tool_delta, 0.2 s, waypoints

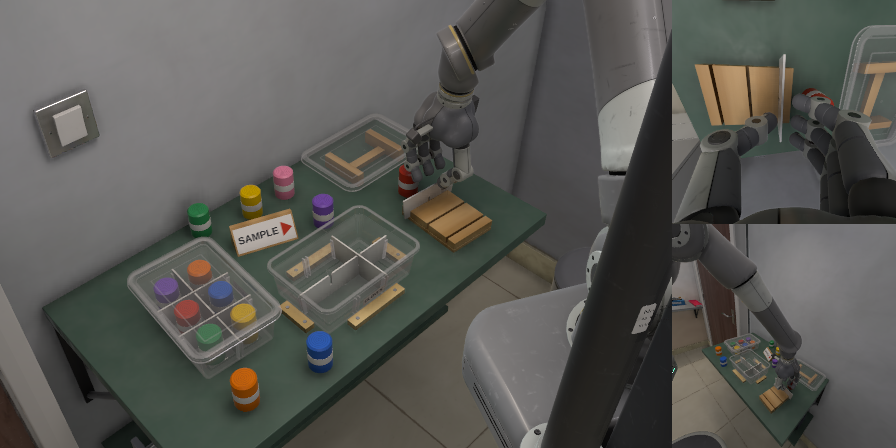R 174 846 1083, -8 99 11, -61 -14 78, 17, tips 0 -21 176, 30 19 178, 0 19 178, -30 20 178. Base. Camera 930, -1 67 74, 100 2 0

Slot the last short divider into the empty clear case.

R501497521500500500491t500505500i500495500m500495500r500496500 B500500500
